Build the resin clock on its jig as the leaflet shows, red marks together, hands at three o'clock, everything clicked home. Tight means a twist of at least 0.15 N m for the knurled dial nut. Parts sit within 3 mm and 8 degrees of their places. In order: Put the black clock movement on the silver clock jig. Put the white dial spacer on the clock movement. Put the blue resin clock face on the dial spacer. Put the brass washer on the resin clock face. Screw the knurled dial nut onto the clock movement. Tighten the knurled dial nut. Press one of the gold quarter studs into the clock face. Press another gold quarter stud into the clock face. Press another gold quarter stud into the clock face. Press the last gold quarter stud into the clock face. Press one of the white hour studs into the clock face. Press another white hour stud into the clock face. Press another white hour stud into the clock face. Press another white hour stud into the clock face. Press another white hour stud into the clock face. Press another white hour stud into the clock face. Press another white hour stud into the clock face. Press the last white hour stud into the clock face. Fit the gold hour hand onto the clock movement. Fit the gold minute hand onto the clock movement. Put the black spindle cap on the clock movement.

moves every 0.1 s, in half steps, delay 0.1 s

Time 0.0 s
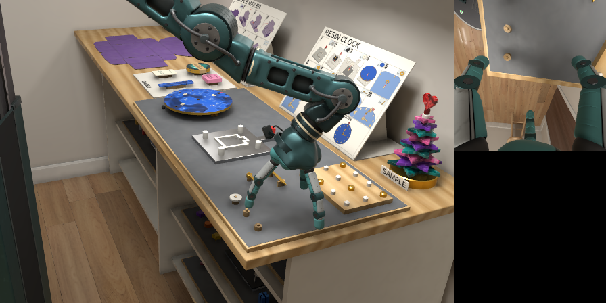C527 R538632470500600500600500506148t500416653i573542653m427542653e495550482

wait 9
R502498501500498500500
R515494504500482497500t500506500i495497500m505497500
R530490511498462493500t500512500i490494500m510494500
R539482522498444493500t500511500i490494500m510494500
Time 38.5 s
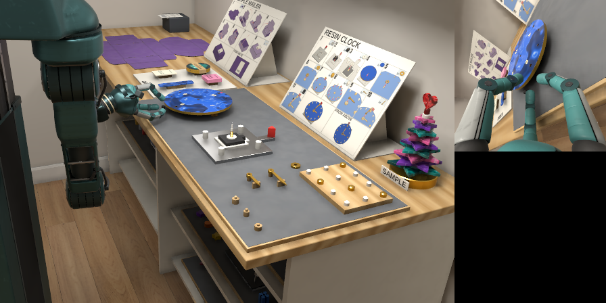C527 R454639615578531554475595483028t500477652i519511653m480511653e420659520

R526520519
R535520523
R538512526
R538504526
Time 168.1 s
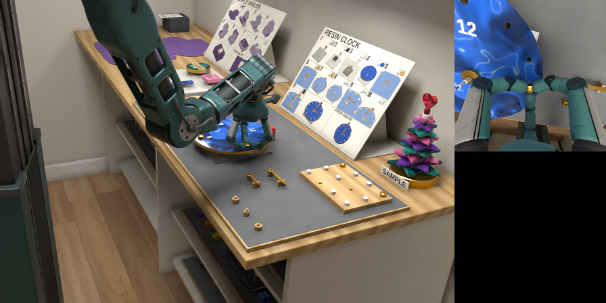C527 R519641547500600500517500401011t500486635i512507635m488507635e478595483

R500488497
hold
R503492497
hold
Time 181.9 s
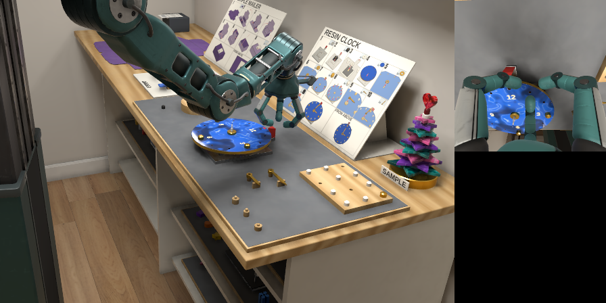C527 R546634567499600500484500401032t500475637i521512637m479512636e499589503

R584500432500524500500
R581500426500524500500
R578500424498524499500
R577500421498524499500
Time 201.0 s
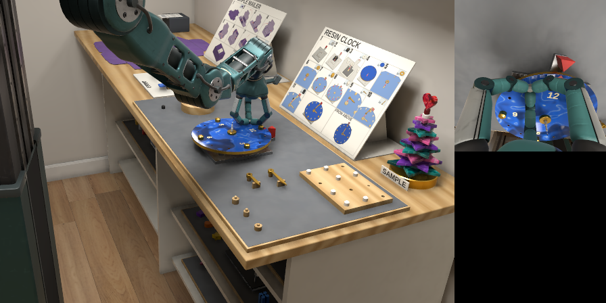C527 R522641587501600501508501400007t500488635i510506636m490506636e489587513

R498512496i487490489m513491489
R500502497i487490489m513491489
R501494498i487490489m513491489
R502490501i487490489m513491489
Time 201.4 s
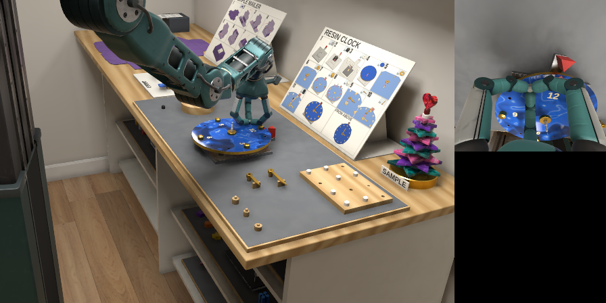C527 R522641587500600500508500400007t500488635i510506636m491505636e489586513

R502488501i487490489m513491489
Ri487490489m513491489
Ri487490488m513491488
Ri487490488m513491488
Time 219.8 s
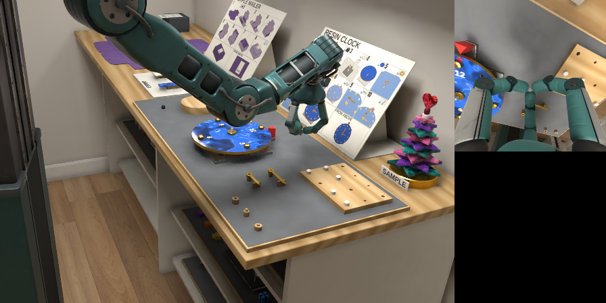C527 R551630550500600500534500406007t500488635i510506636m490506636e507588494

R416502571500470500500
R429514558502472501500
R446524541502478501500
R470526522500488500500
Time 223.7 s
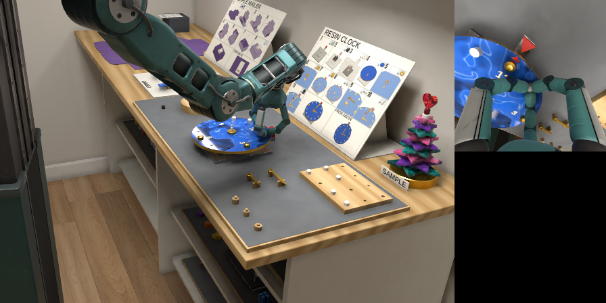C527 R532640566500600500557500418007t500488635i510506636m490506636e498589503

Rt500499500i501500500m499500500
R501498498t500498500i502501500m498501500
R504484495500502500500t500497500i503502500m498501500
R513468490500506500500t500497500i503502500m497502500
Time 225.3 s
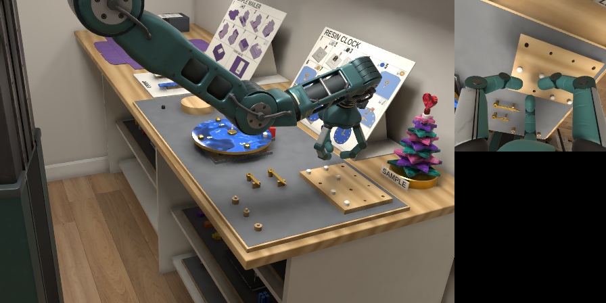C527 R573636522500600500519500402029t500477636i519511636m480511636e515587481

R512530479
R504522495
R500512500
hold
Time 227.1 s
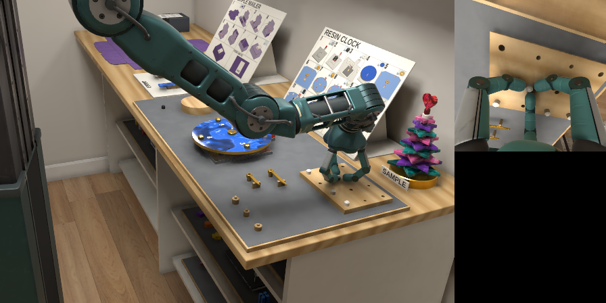C527 R574647520500600500517500401015t500483635i513508635m487508635e516587479

Ri497499502m503498502
Rt500504500i496498500m504498500
Rt500505500i496497500m505497500
Rt500500499i495497500m500500499
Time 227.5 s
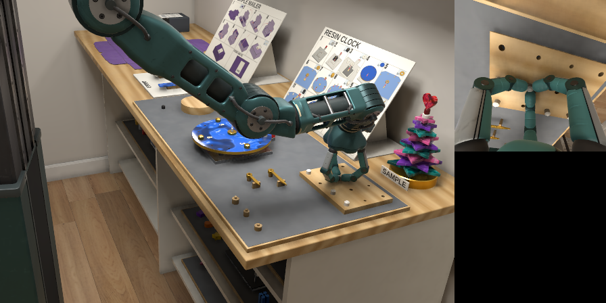C527 R574647520500600500517500401009t500486637i511506637m489506637e516587479

Rt500503497i496498496m505497496
Rt500507494i491495491m510494491
Rt500509494i490494491m512493491
R500496500t500508495m511494492
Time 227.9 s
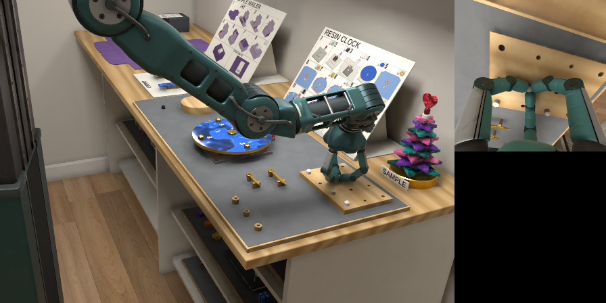C527 R574647520500600500517500401007t500487636i510506636m490506636e516587479

R499478502500498500500
R495454506500496500500
R484434526500490500500
R469428547500484500500
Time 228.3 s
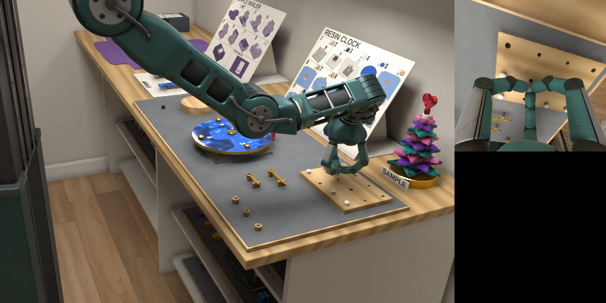C527 R574641521500600500519500402007t500487636i510506636m490506636e516587480

R454438569500482500500i489494491m512493491
R443456580500482500500t500509494i488493490m513492490
R435472583499480502500i489494491m512493491
R429482581499480502500t500508495
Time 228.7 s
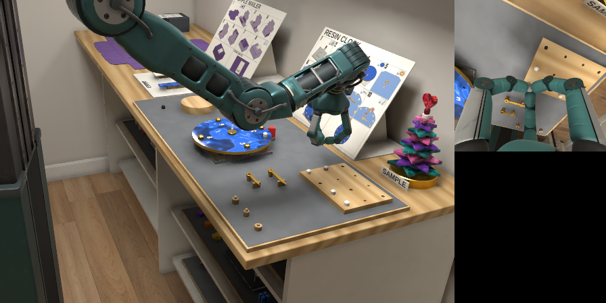C527 R561628538500600500534500406007t500488636i510506636m490506636e512586489

R424488580502482501500
R420494576502482501500
R417498574500482500500
R415498570500480500500
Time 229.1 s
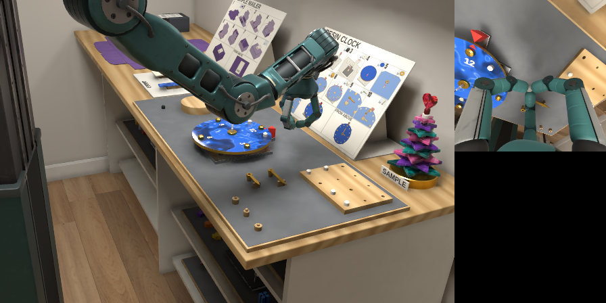C527 R547627553500600500545500411007t500488636i510506636m490506636e506587496

R410498566502480501500
R408500562502482501500
R405502557500482500500
R403500553500480500500
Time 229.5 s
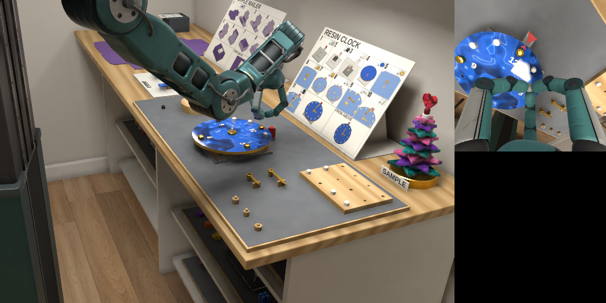C527 R525627568501600500558500419007t500488636i510506636m490506636e495590505

R401500548502480501500
R399500544500482503500
R396506539499482502500
R400514534500480500500
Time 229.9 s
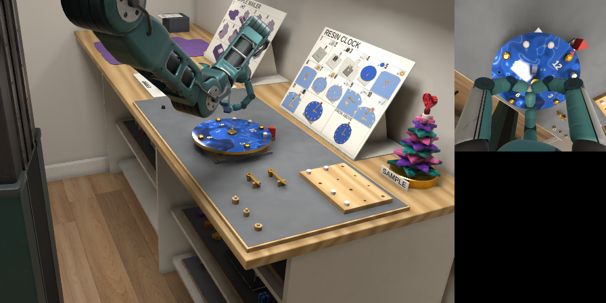C527 R506627577500600500568500427007t500488636i510506636m490506636e487591510

R421528524500484500500
R447538514502488501500
R475538505
R494528501
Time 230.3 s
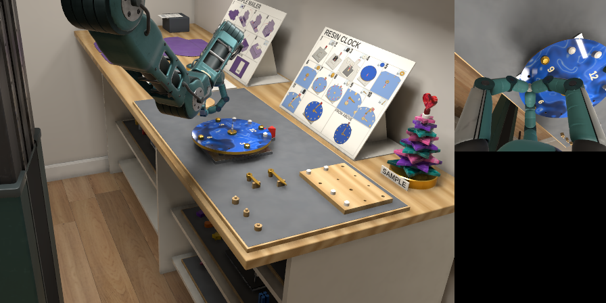C527 R491633581500600500576500435007t500488636i510506636m490506636e479593512

R503514500
hold
hold
hold
hold
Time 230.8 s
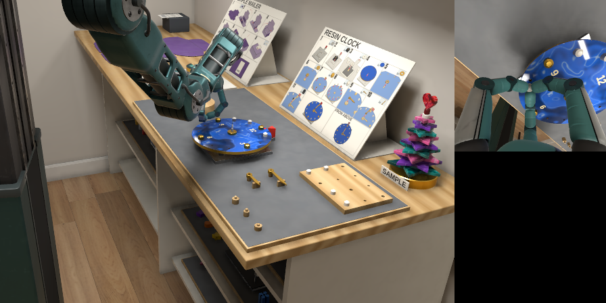C527 R491636581500600500576500435007t500488636i510506636m490506636e478594511

R500508500
R500516500
R500518500
R501516498
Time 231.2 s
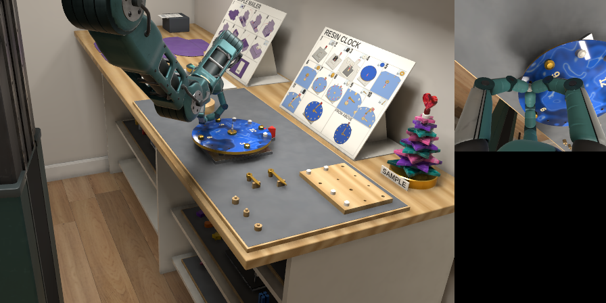C527 R491638581500600500576500434007t500488636i510506636m490506636e478594511

R501510498
hold
Rt500509494i488493490m512492489
Rt500507496i490494492m510493492
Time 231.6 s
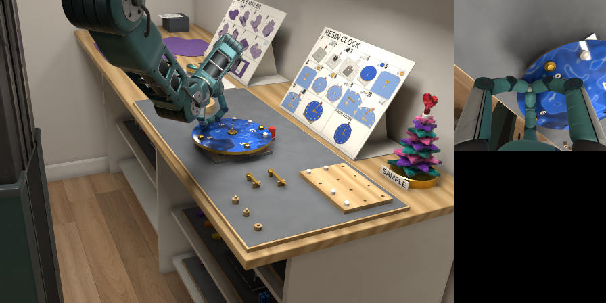C527 R491640581500600500576500435007t500488636i510506636m490506636e478595510

R500500500m510493492
R501504498m510493492
R503508497m510493492
R503512497
R504516495t500508495i490494491m511493491
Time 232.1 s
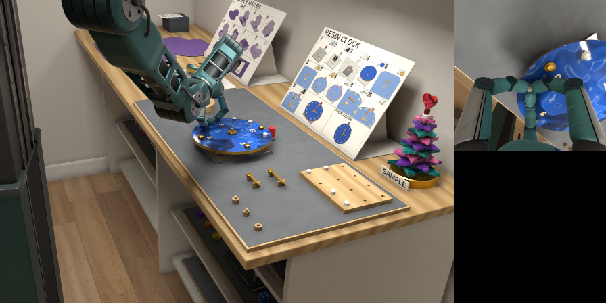C527 R491640581500600500576500435007t500487636i510506636m490506636e478595510

R505520497t500509494i488493490m512492490
R507524495t500510493i487492489m513491489
Rm514491488
Rt500511493i486492489
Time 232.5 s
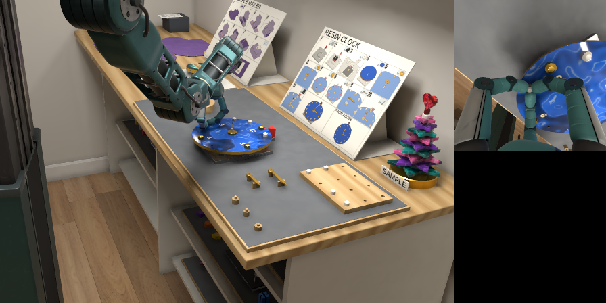C527 R491641581500600501576501435007t500487635i510506635m490506635e478595510

R503510497
R500500497
R498494499
R498488499
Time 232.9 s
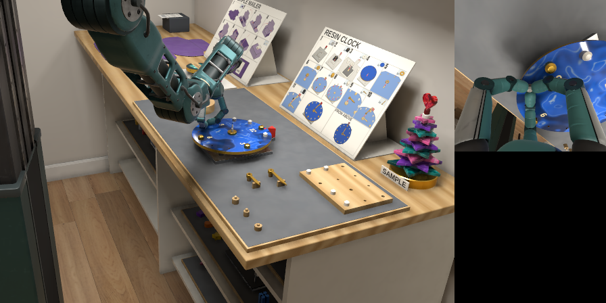C527 R491641581500600500576500435007t500487636i510506635m490506636e478595510

Rt500509494i488493491m513493490
Rt500508494i489494491m511493491
R499496502500498500500t500507495i490494492m511494492
R499498502
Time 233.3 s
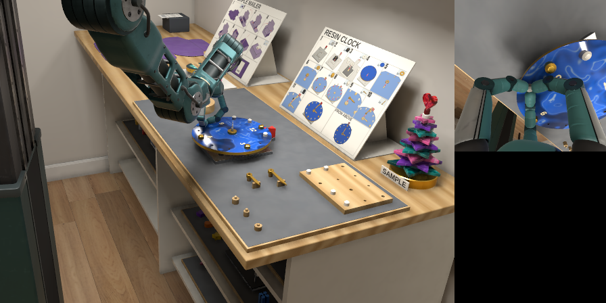C527 R491640581500600500576500435007t500487636i510506636m490506636e478595510

Rt500508495m511493491
hold
Rt500509494i489493491m512493490
Rt500507496i491495493m510494493
R500502500t500502499i497498498m504498498
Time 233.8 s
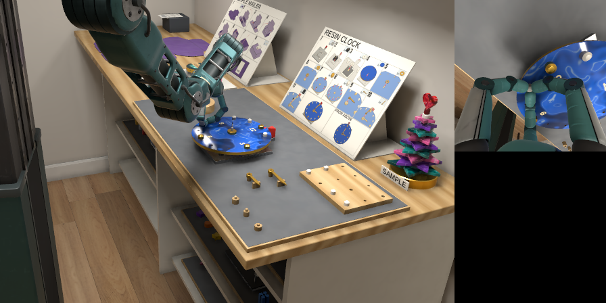C527 R491640581500600500576500435007t500487636i510506636m490506636e478594510

R500506500t500499500i501500500m499500500
R500504500t500498500i501501500m499501500
R501498498t500498500i502501500m498501500
R503480500500504500500t500497500i503502500m497502500
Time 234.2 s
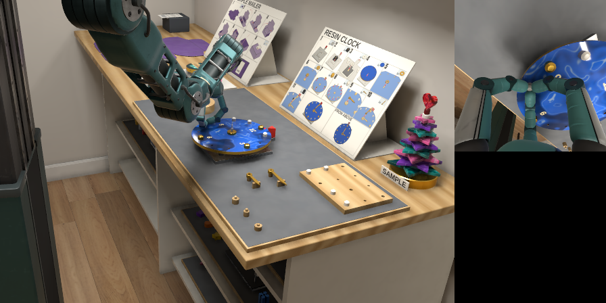C527 R491640581500600500576500435008t500486636i510506636m490506636e478594510

R510458498500506500500t500494500i506503500m494503500
R539446490500512500500t500492500i508505500m492505500
R569446482500518500500
R592460472500520500500
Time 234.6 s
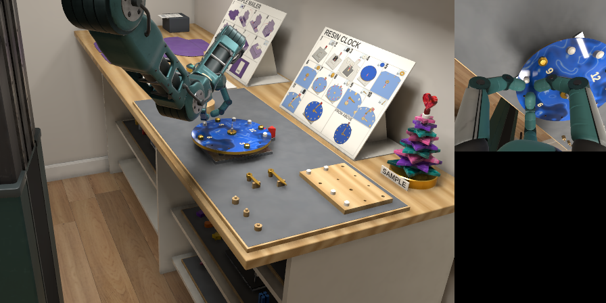C527 R494633580500600500573500432020t500480636i515509636m485509636e480593511

R600476466500522500500
R603490460497522500500
R599494457498522499500
R597498450500522500500
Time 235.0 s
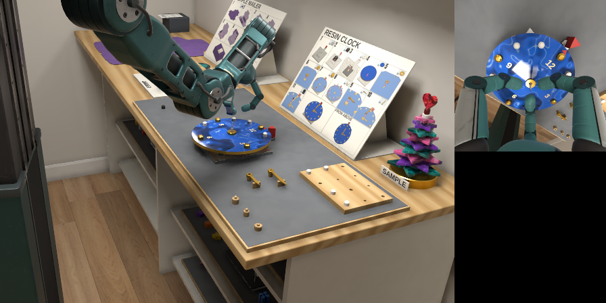C527 R517627572500600500560500420029t500477636i519511636m481511636e493590507

R597500447500522500500
R595500443500520500500
R591500440500520497500
R587500434500522497500
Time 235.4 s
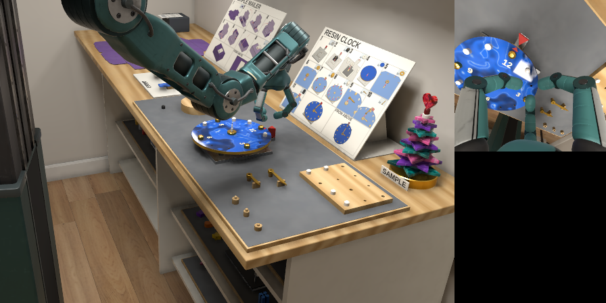C527 R538626561499600500546500411029t500477636i520511636m480511637e502588500

R585500430500522500500
R582504428500520500500
R579508425500520500500
R573520423498522499500
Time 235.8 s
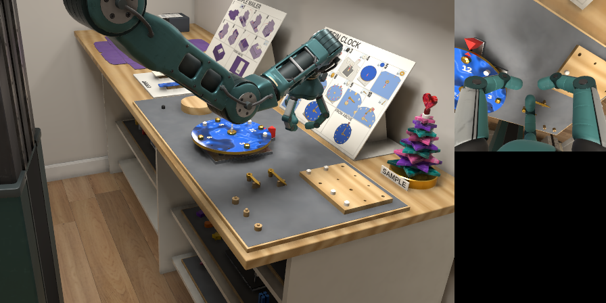C527 R554627548500600500533500406029t500477636i520511636m480511637e508587494

R565532427498522499500
R543546447498516499500
R524552471500512500500
R510544488
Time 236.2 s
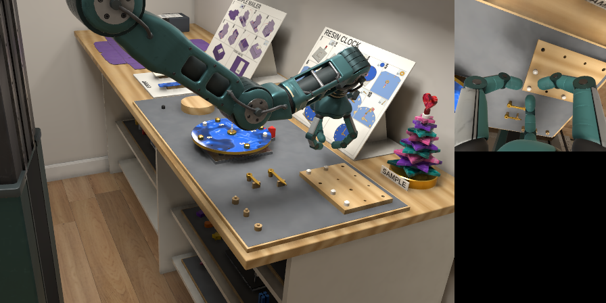C527 R567633533499600500519500402029t500477636i520511636m480511637e513587486

R503530497
R500514500500500497500
hold
hold
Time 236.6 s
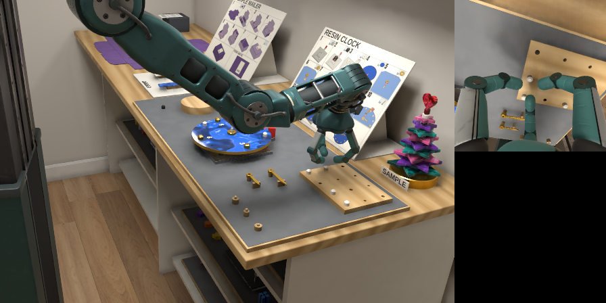C527 R569640531500600500516500401029t500477636i520511636m480511637e513588485

R499500502
hold
hold
hold
R500512500t500502500i499499500m501499500
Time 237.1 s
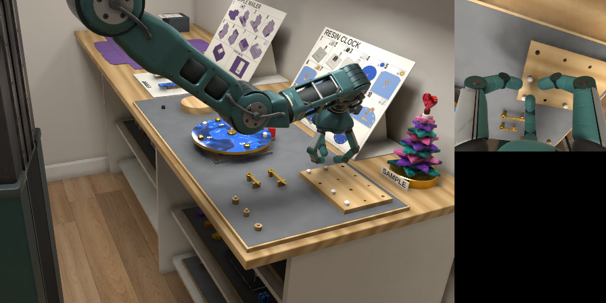C527 R569640532500600500516500401029t500477636i520511636m480511637e513588485

R502526501t500504499i496498498m504497498
R502532501t500503500i499499500m502499500
R502528501t500502499i498499499m503498498
R502518501t500505497i493496496m507496495
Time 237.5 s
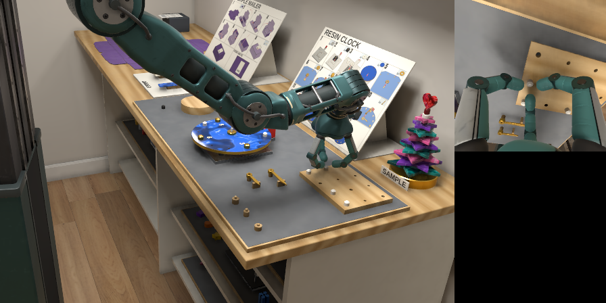C527 R569645532500600500516500401023t500480636i517510635m483510636e513588485

Rt500499500i499500500m501499500
Rt500503499i495497498m505497498
Rt500498502i502501503m497502503
Rt500502500i498499500m501499500
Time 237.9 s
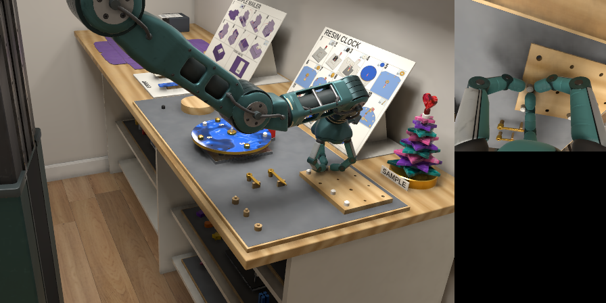C527 R569647532500600500517500401016t500482635i514508635m487508634e513587485

Rt500502502i499499503m501499503
Rt500504502i497498502
Rt500504501m503498501
Rt500505500i496498500m504498500
Rt500505500i495497500m504497500
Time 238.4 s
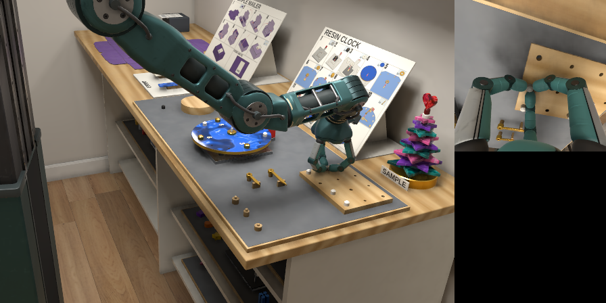C527 R569647532500600500517500401011t500486637i512507637m488507637e513588485

Rt500501499i497498498m502499499
Rt500505495i492495493m508496493
Rt500509492i487492488m513492488
Rt500511491i486492487m514492487
